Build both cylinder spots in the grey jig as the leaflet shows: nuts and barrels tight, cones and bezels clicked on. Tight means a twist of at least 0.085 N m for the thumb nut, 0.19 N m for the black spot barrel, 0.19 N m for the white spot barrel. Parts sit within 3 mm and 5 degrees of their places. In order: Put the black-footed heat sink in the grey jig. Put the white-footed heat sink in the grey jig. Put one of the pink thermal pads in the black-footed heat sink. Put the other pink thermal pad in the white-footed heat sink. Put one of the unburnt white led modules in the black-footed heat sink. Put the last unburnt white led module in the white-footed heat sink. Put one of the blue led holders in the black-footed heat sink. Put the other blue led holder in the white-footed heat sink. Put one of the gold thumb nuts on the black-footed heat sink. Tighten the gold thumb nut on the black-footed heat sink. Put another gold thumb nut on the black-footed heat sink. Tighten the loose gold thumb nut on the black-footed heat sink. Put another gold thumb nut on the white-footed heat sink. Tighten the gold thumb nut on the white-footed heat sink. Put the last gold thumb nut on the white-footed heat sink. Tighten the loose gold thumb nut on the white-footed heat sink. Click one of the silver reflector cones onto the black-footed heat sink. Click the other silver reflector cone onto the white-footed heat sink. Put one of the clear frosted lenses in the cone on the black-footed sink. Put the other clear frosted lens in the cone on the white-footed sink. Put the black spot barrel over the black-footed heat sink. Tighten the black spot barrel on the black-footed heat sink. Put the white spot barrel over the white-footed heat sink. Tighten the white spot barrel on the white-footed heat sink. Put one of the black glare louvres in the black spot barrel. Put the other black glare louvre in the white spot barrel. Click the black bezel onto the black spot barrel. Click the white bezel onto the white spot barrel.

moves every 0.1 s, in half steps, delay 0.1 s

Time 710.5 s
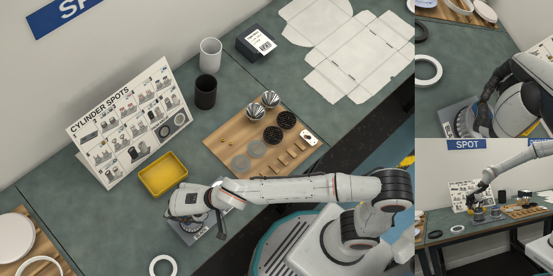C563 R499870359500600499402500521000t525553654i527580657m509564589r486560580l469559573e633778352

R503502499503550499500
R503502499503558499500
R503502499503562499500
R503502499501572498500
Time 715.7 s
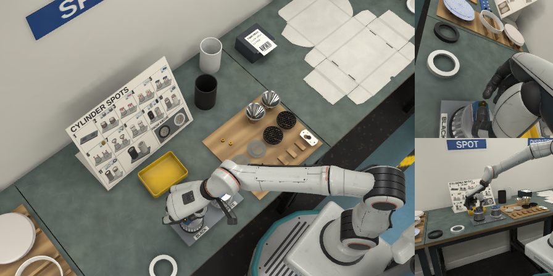C563 R499870359500600501403500476007t524546654i525587657m509561605r486558594l469555584e628779354

hold
Rt500505500i500495500
hold
Ri501495500
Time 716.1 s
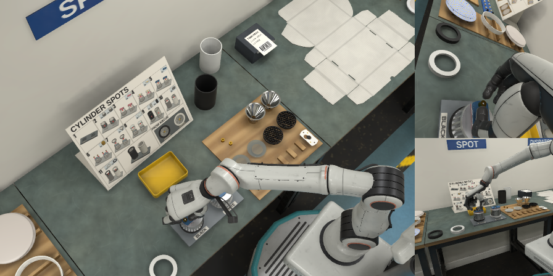C563 R499870359500600500403500475005t524547654i525586657m509561605r486558594l469555584e628779354

Rt500502501i501495500
Rt500498500i501495500
Rt500500499i500498499l501500500
Rt501506497i501494496m500500497r500500497l501501498
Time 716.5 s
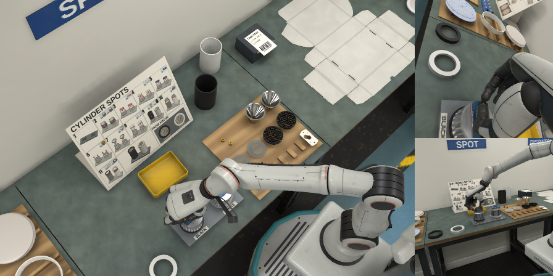C563 R499870359500600500403500475000t524551655i526581658m509561605r486558594l469555584e628779354

Rt502512494i502489493m500499495r500500496l501501496
Rt502514494i502488493r500500496
Rt502514494i503486493m500500495r500500496l501501496
Ri503486493m500500495r500500496l501501497
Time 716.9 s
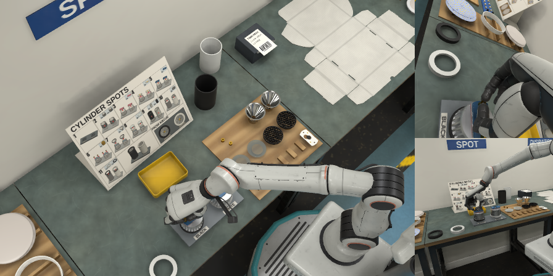C563 R499870359500600500403500475000t524552653i526580656m509561601r486558590l470556581e628779354

Rm500500496r500501496l501501497
Rm500500496r500501496l500501497
R504500500500508500500m500500496r500501496l500501497
R504500500500526500500m500500496r499501496l500501497
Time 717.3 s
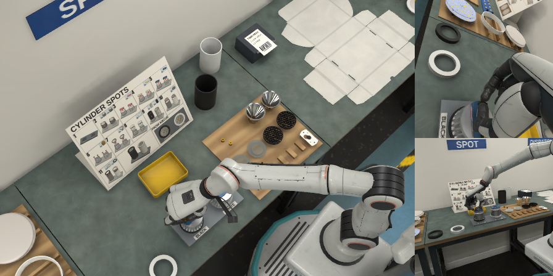C563 R499870359500600500403500475000t525552654i527580657m509561595r486558585l470558576e628779354

R504500502500538500500m500501497r499501496l500501497
R504500502500542500500
R504500500500542500500m500502498r500502498
R504500500502544501500
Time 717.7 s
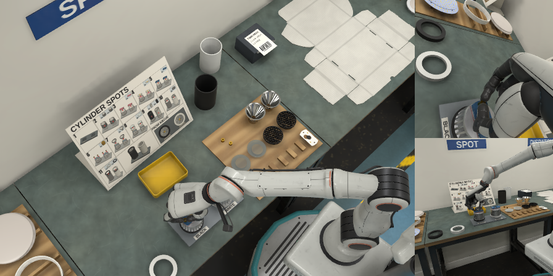C563 R499870359500600499400500500000t524552654i527580657m509562591r486559580l469559573e631778353

R504500500502544501500
R503500499502544501500
R503500499500548500500
R503500499501554498500
